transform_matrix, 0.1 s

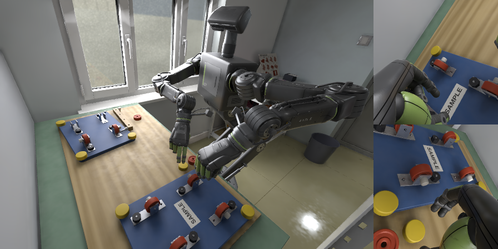R 346 270 80, 0 0 -100, 51 86 0, 55, tips 15 11 124, 24 82 125, 6 82 125, -10 40 66, -22 39 60. L 353 473 177, 0 0 -100, -97 26 0, 14, tips 15 -26 124, 15 -67 125, 6 -44 74, -9 -40 66, -21 -39 59. Base. Camera 577 765 565, -37 -77 -52, -92 39 8
right matrix: -0.860 0.510 -0.003 0.346 0.510 0.860 -0.002 0.270 0.002 -0.003 -1.000 0.080; gripper: 0.055; thumb: 0.015 0.011 0.124; index: 0.024 0.082 0.125; middle: 0.006 0.082 0.125; ring: -0.010 0.040 0.066; little: -0.022 0.039 0.060
left matrix: -0.257 -0.966 0.000 0.353 -0.966 0.257 0.000 0.473 0.000 0.000 -1.000 0.177; gripper: 0.014; thumb: 0.015 -0.026 0.124; index: 0.015 -0.067 0.125; middle: 0.006 -0.044 0.074; ring: -0.009 -0.040 0.066; little: -0.021 -0.039 0.059
base: 0.000 0.000 0.000

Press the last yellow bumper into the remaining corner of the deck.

right matrix: -0.865 0.502 0.001 0.342 0.502 0.865 -0.002 0.278 -0.002 -0.001 -1.000 0.071; ring: -0.010 0.040 0.065; little: -0.021 0.040 0.060
left matrix: -0.257 -0.966 0.000 0.353 -0.966 0.257 -0.001 0.473 0.001 0.000 -1.000 0.177; middle: 0.006 -0.043 0.074; little: -0.021 -0.039 0.060
